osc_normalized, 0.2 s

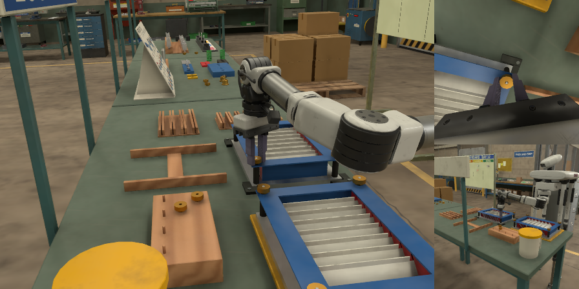R 686 -217 81, 0 1 -100, 88 48 0, 25. Base. Camera 897 719 488, -11 -93 -36, -99 13 -3

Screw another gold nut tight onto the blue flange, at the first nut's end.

[0.000, 0.005, -0.001, 0.000, 0.000, -0.029, 0.36, 0.000, 0.000, 0.000]
